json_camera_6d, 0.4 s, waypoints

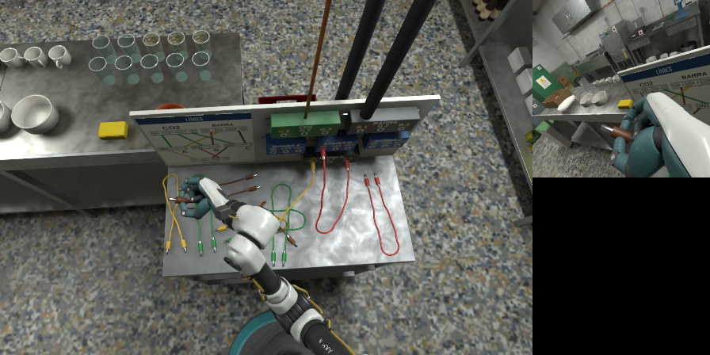R -211 59 790, -90 28 34, -14 -92 36, 2, tips 19 34 106, 18 58 108, 6 45 63, -10 43 56, -22 42 51. Base. Camera 2003, -1 -36 -93
{"arm": {"position": [-0.211, 0.059, 0.790], "rotation": [-0.416, -0.277, -0.866, -0.143, -0.920, 0.364], "gripper": 0.002, "thumb": [0.019, 0.034, 0.106], "index": [0.018, 0.058, 0.108], "middle": [0.006, 0.045, 0.063], "ring": [-0.010, 0.043, 0.056], "little": [-0.022, 0.042, 0.051]}, "base": [0.000, 0.000, 0.000]}

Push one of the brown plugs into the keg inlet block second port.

{"arm": {"position": [-0.229, 0.043, 0.756], "rotation": [-0.365, -0.286, -0.886, -0.135, -0.925, 0.354], "gripper": 0.000, "thumb": [0.021, 0.056, 0.092], "index": [0.024, 0.036, 0.093], "middle": [0.006, 0.045, 0.063], "ring": [-0.010, 0.043, 0.055], "little": [-0.022, 0.041, 0.052]}, "base": [0.000, 0.000, 0.000]}
